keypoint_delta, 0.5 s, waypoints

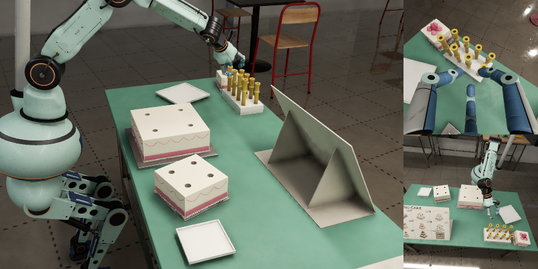R 139 568 1559, 39 75 53, 50 31 -81, 35, tips 0 -25 147, 22 13 146, -22 13 146. Base. Camera 779, 1 50 87, 100 -1 0

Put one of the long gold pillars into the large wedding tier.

R535529496502506496497509483t500500500i500500500m500500500
